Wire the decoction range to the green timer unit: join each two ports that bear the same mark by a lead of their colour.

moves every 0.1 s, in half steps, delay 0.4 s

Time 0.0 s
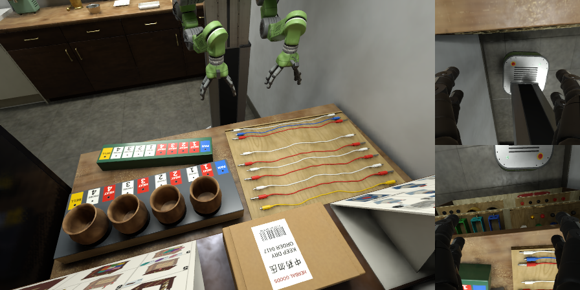C548 R494640453500600500599500516126t518426647i518574647m482574647r482426647e467605520 L572640472500600500401500484126t518574647i518426647m482426647r482574647e563604544

R499500502 L499500502
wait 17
R498498499 L501498498t500499500i500501500m500501500r500499500
R493496488496500499500t500506500i500494500m500494500r500506500 L502494486496500499500t500494500i500506500m500506500r500494500
R485492473490500499500t500512500i500489500m500489500r500511500 L506490471490500499500t500488500i500512500m500512500r500488500
R470488450480500497500t500511500i500489500m500489500r500511500 L511482445480500497500t500489500i500511500m500511500r500489500
R459482430474500497500t500509499i500490499m500490499r500510499 L515474423474500495500t500491500i500511500m500511500r500489500
R452476418470500496500t500506500i500489500m500489500r500511500e504528472 L515468409470500496500t500494500i500511500m500511500r500489500e505516468
R450472413468500495500t500505500i500489500m500489500r500511500 L516464405468500495500t500495500i500511500m500511500r500489500
R449468415468500495500t500505500i500489500m500489500r500511500 L516458405468500495500t500495500i500511500m500511500r500489500
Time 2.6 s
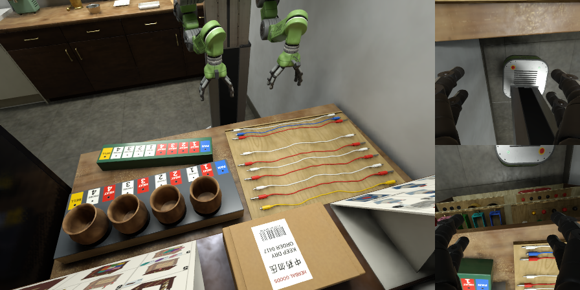C548 R491638447501600493599500516110t518437647i518563647m482563647r482437647e468608518 L573638466501600493401500484109t518563647i518437647m482437647r482563647e564607540

R449464417468500495500t500507500i500496500m500496500r500504500 L518454407466500495500t500493500i500504500m500504500r500496500
R451462417468500497500t500508500i500496500m500496500r500504500 L517452409466500495500t500492500i500504500m500504500r500496500
R450458419466502497500t500501500i500493500m500493500r500507500 L517448411466500495500t500499500i500506500m500506500r500494500
R449454421466502495500t500516499i500469495m500469495r500531495e493510479 L516444413466500495500t500484499i500531495m500531495r500469495e510516443
R449450423466500495500t500501500i500499500m500499500r500500499 L518442416466500495500t500499500i500500499m500500499r500500499
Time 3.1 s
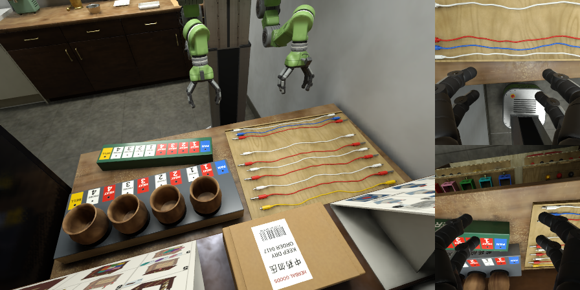C548 R478631424506594467599499516085t518447647i518548647m482548647r482452647e468615509 L578628440505594467401500484085t518553647i518452647m482452647r482548647e566610526

R452450428470500496500t500506500i500496500m500496500r500504500 L516440419468500495500t500494500i500504500m500504500r500496500
R454450435472500496500t500496500i500515501m500515501r500485501 L516442428470500496500t500504500i500485502m500485502r500515502
R465462453476500497500r500491501 L511456445476500497500
R477474471484500498500 L507470467484500498500i500492500m500492500r500508500
R489486487492500500500 L504484487490500497500
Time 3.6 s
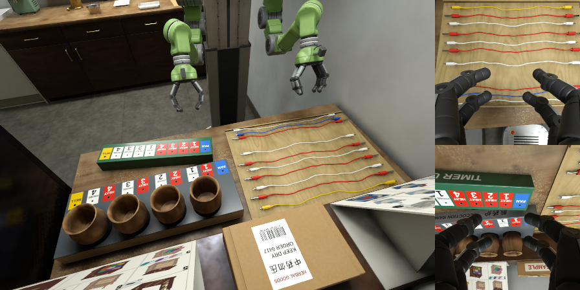C548 R466619402510581442599500516065t518456647i518537646m482537646r482463646e465616499 L583614416509581442401500484065t518544647i518463646m482463646r482537646e568613511

Lt500501500
hold
L501498502
hold
hold
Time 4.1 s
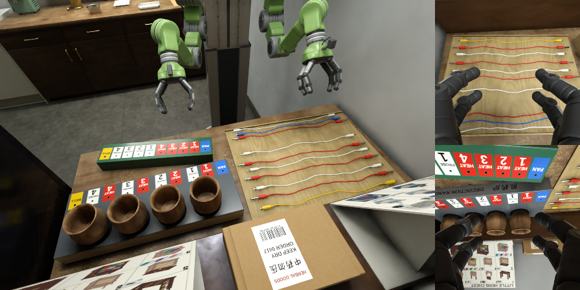C548 R460613394511573433599500516075t518454647i518545646m482545646r482454647e462616495 L584607407511573433401500484075t518545647i518454647m482454647r482546647e569613506

hold
R501498504 L501498504
hold
hold
hold
hold
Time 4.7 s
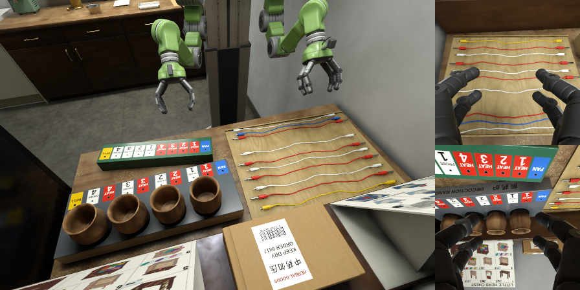C548 R460613394511573433599500516075t518454647i518545646m482545646r482454647e462617495 L585607407511573433401500484076t518546647i518454647m482454647r482546647e569613506

hold
L504498501498498499500
L510496501497494497500
L519492499493490494500
L526488497490486493500
L532484497488482490500
L537478496485478487500e495504509
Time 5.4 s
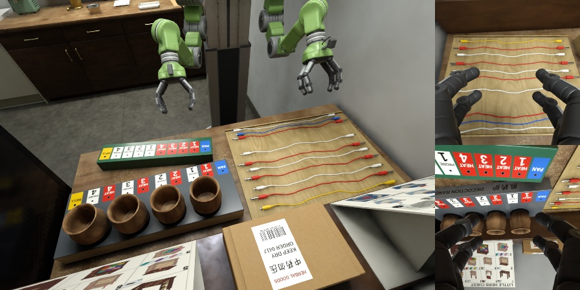C548 R460613394511573433599500516075t518454647i518545646m482545646r482454647e462617495 L585607407512572432401501483076t518546647i518454647m482454647r482546647e569613507

Re497510495 L540472497479476486500e493502517
L542464497473474484500e492504521
L546454500470474481500e493508519
L545446502467474478500e493508519
L544442506463476475500e493510525
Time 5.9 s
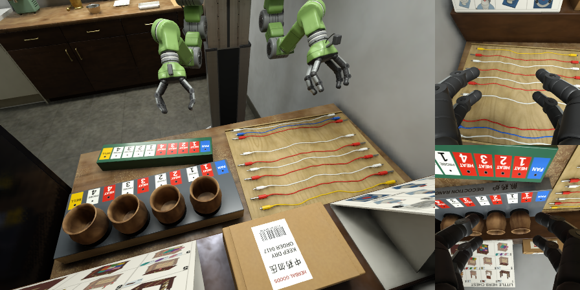C548 R460613394511573433599500516075t518454647i518545646m482545646r482454647e462617495 L594603406529563428406506468076t518546647i518454647m482454647r482546647e568614509

Re499504498 L539436509460480474500e493508531
L534436514461484470500e495510534
L525438515459488468500e497514534
L514442516460494464500e495516538
L498448516463502461500e497514541
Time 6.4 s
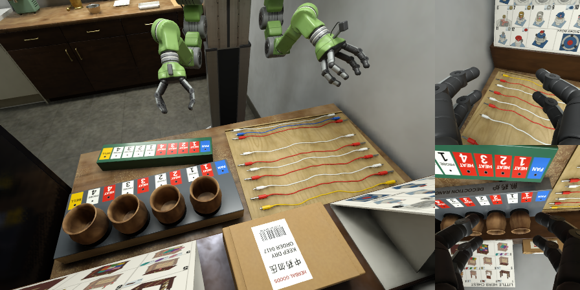C548 R460613394511573433599500516075t518454647i518545646m482545646r482454647e462617495 L606589406555534423417510445076t518546647i518454647m482454647r482546647e566616515

L478454512466510459500e496514543
L456462508470518460500e498514543
L434476506476528460500e498512545
L412490504482538460500e497508547
L394504501489546459500e497504547
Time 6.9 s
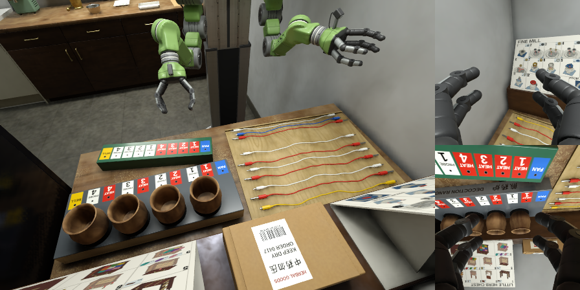C548 R460613394511573433599500516075t518454647i518545646m482545646r482454647e462617495 L610572409562489422423514437076t518546647i518454647m482454647r482546647e565619525

Re501508496 L380512499495550457500e498502537
L370514497500552454500e498502520
L364512497505552452500e501500504
L366514497508550448500e500498492
L373526502511548445500e502496484
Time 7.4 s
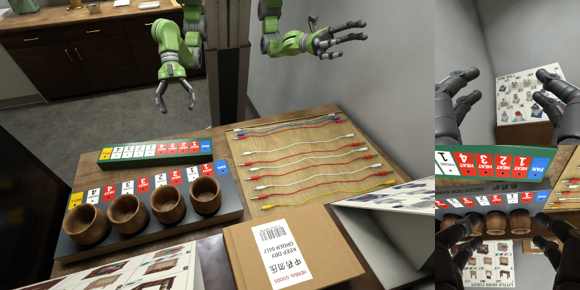C548 R460613394511573433599500516075t518454647i518545646m482545646r482454647e462617495 L587568409526459413415533459076t518546647i518454647m482454647r482546647e564620536

Re500500500 L386540505516544444500e501494482
L404558508522538444500e502494478
Re501502498 L427572507528532446500e503492476
L453580503534524447500e502492469
Re501502498 L482582499537516448500e503488466
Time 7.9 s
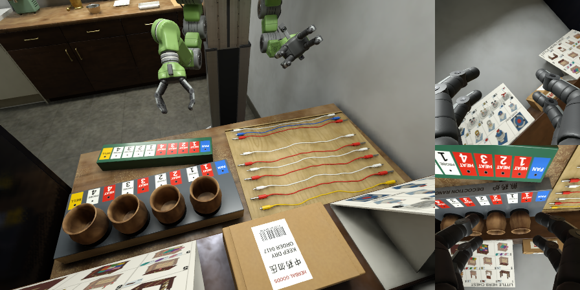C548 R460613394511573433599500516075t518454647i518545646m482545646r482454647e462617494 L551573408469467411429571498076t518546647i518454647m482454647r482546647e564620536

Re501504498 L510578493539504449500e503486459
Re501504498 L539570488541494451500e504484457
Re501504498 L561562488542484456500e504482457
Re501504498 L577548491539476459500e503482459
Re501504498 L586536497535470464500e504482464
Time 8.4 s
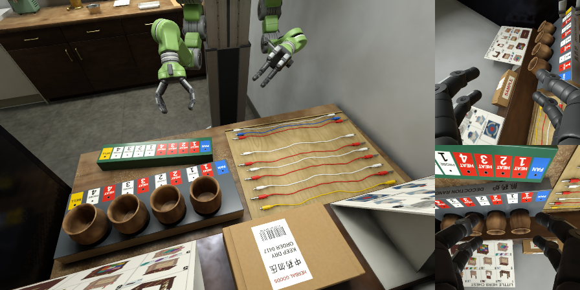C548 R460613394511573433599500516075t518454647i518545646m482545646r482454647e462618494 L537594408445513418471590533076t518546647i518454647m482454647r482546647e565618529

Re501504498 L589524502530468467500e503482468
Re501502498 L587512508527468472500e502484471
Re501502498 L580504512522468475500e501486473
Re501502498 L571500514519470478500e502488478
L560496515513476483500
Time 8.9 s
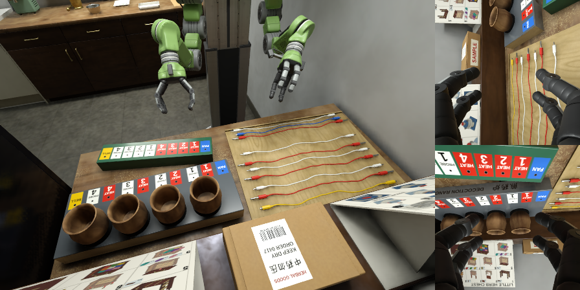C548 R460613394511573433599500516075t518454647i518545646m482545646r482454647e462619493 L556610406473556422493580560076t518546647i518454647m482454647r482546647e566613520

L548494514510480486500
L534494512509484490500
L521494508504490495500
L509498505501496498500
L503500503
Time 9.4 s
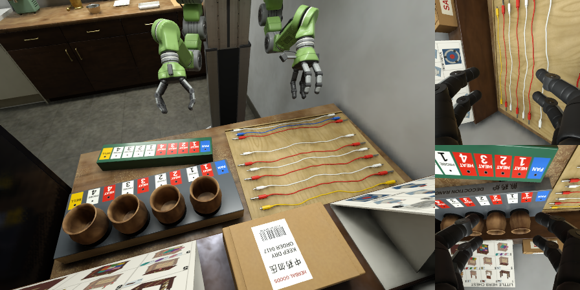C548 R460613394511573433599500516075t518454647i518545646m482545646r482454647e462619493 L576611409504571430490570571076t518546647i518454647m482454647r482546647e567610515

hold
hold
hold
hold
R498498501497502503500
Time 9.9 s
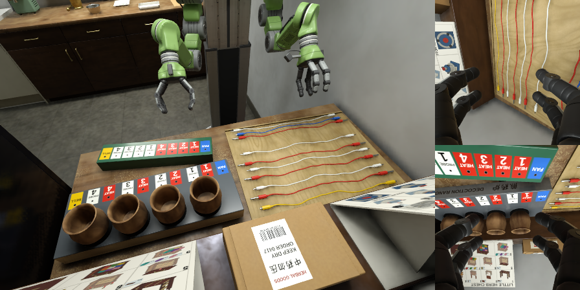C548 R460613394511573433599500516075t518454647i518545646m482545646r482454647e462619493 L580610410510573432488568572076t518546647i518454647m482454647r482546647e567610514

R492498498496502507500
R488498497492502512500
R481496493491502518500
R477494492488502521500
R474490490484502527500
R471486492483502532500
R471478492481502538500
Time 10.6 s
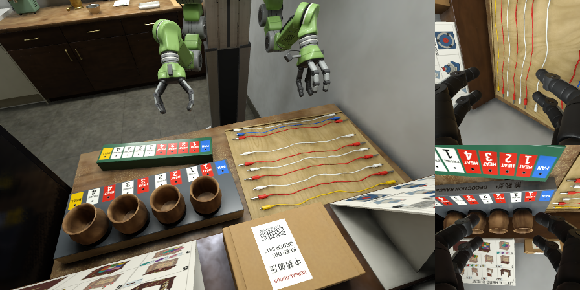C548 R458613393505571430599507515075t518454647i518545646m482545646r482454647e463620494 L580610410510573432488568572076t518546647i518454647m482454647r482546647e567610514

R469470491478502542500
R470462489476500547500
R469454491475500553500
R473444494473500559500
R476436495472498563500
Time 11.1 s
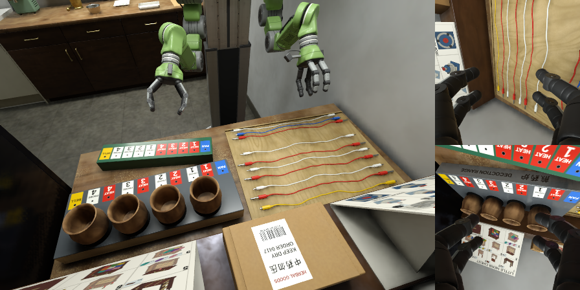C548 R450609390486559420593536510075t518454647i518545646m482545646r482454647e465623498 L580610410510573432488568572076t518546647i518454647m482454647r482546647e567610514

R481426495472496569500
R488420497475496574500
R494420498475498580500
R502420499478498587500
R515424498480500592500
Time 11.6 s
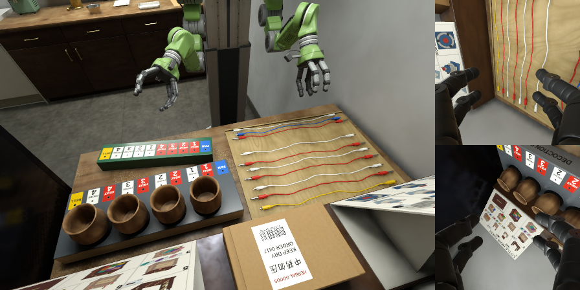C548 R442594387465525410562578498075t518454647i518545646m482545646r482454647e466627504 L580610410510573432488568572076t518546647i518454647m482454647r482546647e567610514

R528432497481500596500
R540442499482500601500
R554456499485500604500
R572466502485498604500
R586476504483496605500
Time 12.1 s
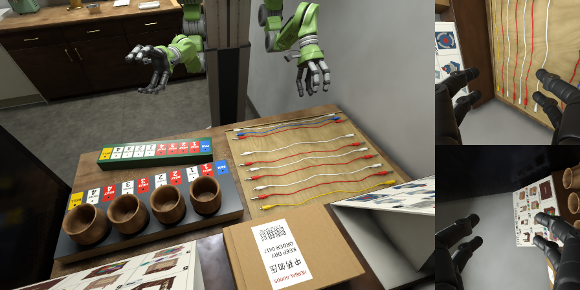C548 R443572386465479409491598481075t518454647i518545646m482545646r482454647e466629507 L580610410510573432488568572076t518546647i518454647m482454647r482546647e567610514

R599486509481494605500
R620500511482488609500
R624518510485486606500
R616534508488484603500
R605550505494484602500
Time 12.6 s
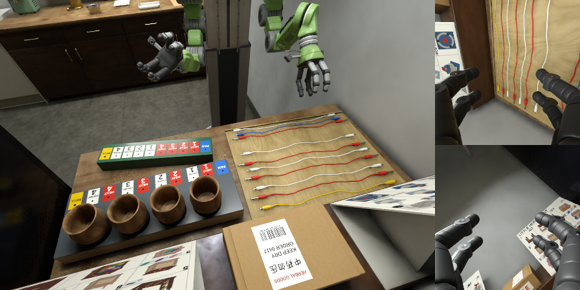C548 R461562385501449414419550470075t518454647i518545646m482545646r482454647e466615513 L580610410510573432489568572076t518546647i518454647m482454647r482546647e567610514

R586564505499484599500
R561576505506486597500
R533584501511492593500
R505586497515498587500
R480584497518502582500
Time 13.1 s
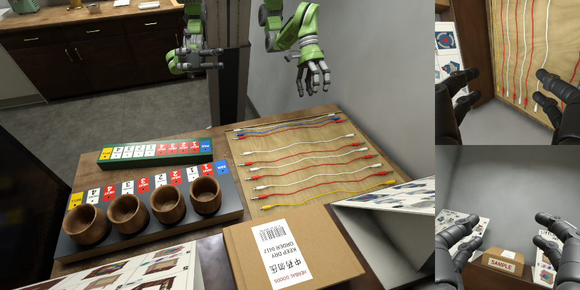C548 R493570388555467423418462458075t518454647i518545646m482545646r482454647e466607511 L580610410510573433488568572076t518546647i518454647m482454647r482546647e567610514

R457578498521506574500
R439568502522510569500
R428554505522512562500
R425542508522514556500
R426532512519516549500
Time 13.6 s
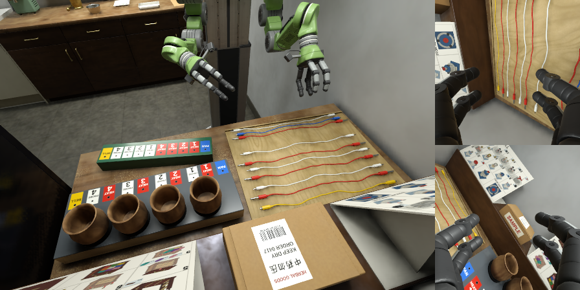C548 R497594387562525426469420448075t518454647i518545646m482545646r482454647e465601507 L580610410510573432488568572076t518546647i518454647m482454647r482546647e567610514

R429522515518516540500
R437512516514514533500
R448506514511512528500
R461504512509510521500
R474502509506506514500
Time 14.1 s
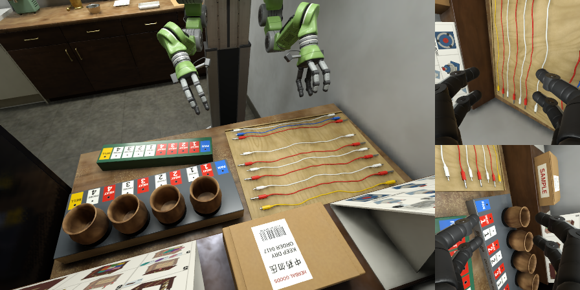C548 R477608389531563429503424435075t518454647i518545646m482545646r482454647e465600504 L580610410510573432488568572076t518546647i518454647m482454647r482546647e567610514

R486500506504504507500
hold
hold
hold
B503504501
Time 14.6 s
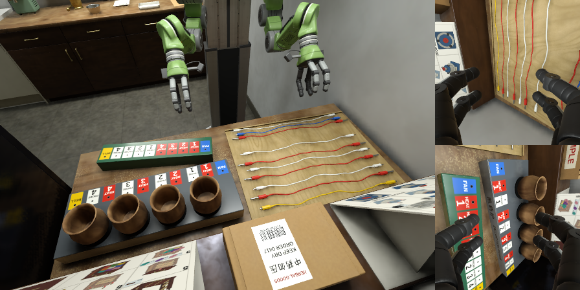C548 R466610392511573432511431428075t518454647i518546646m482545646r482454647e465600503 L580610410510573432488568572076t518546647i518454647m482454647r482546647e567610514

B510514502
B518528504
B525539506
B531547507
B533550508
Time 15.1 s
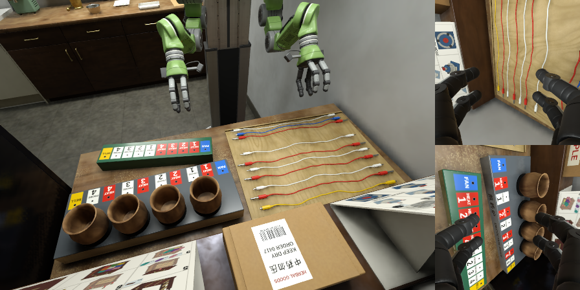C548 R466610391511573433511432428075t518454647i518546646m482545646r482454647e467599501 L580610410511573432489569572076t518546647i518454647m482454647r482546647e569610513

B533550507
B529544507
L488492507501500498500 B523535505
B515523504
B507511501
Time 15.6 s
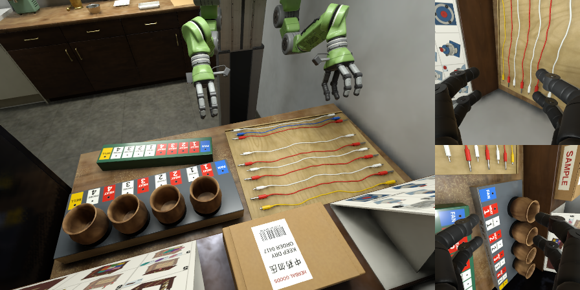C548 R496610379512573433513432428075t518454647i518546646m482545646r482454647e494599489 L610611400512573433486568572076t518546647i518454647m482454647r482546647e596610503

hold
hold
hold
hold
hold
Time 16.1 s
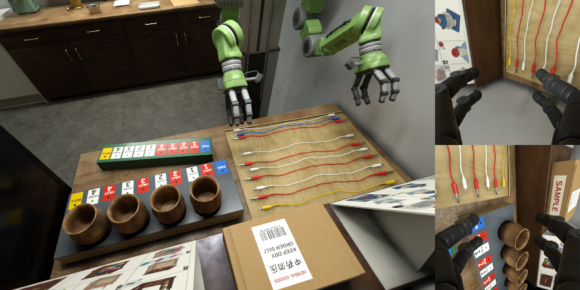C548 R512610372513573433514432428075t518454647i518546646m482545646r482454647e507600484 L626611395513574433486568572076t518546647i518454647m482454647r482546647e608609499

hold
hold
L498498506
hold
hold
